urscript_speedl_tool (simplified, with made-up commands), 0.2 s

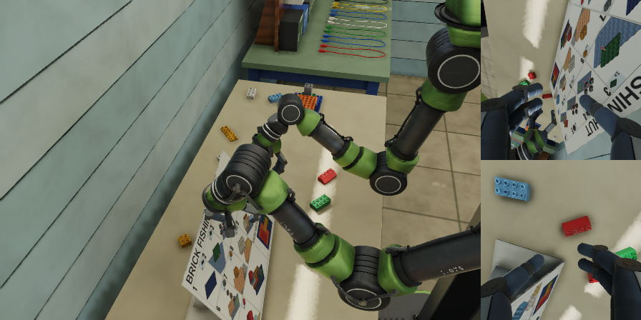R 45 859 879, 0 100 -1, 96 0 27, 45, tips 0 -31 145, 12 31 146, -12 31 146. L -36 713 588, 19 92 34, -98 20 0, 50, tips 0 34 145, 12 -33 147, -12 -33 147. Base. Camera 1724, -3 67 74, 100 4 0

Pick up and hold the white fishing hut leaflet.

right: speedl(in_tool([0.141, -0.098, 0.009, -0.02, -0.02, 0.20]), a=5)
right: rq_move(164)
right: set_thumb([0.000, 0.000, 0.000])
right: set_index([0.000, 0.000, 0.000])
right: set_middle([0.000, 0.000, 0.000])
left: speedl(in_tool([-0.109, 0.169, -0.105, 0.39, -0.47, 0.22]), a=5)
left: rq_move(153)
left: set_thumb([0.000, 0.000, 0.000])
left: set_index([0.000, 0.000, 0.000])
left: set_middle([0.000, 0.000, 0.000])
set_base([0.000, 0.000, 0.00])
